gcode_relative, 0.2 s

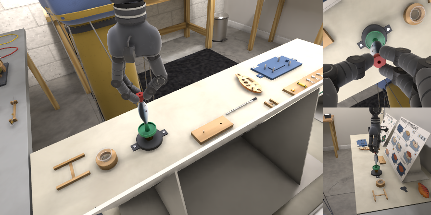R 654 -79 191, -4 -6 -100, -54 -84 7, 7, tips 0 -16 176, 15 13 178, -15 14 177. Base. Camera 1037 -197 484, -68 30 -66, 48 87 -10

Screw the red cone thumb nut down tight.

G91 G1 X0.1 Y-0.9 Z-1.0 A0.1 B0.0 C-21.9 S0.0
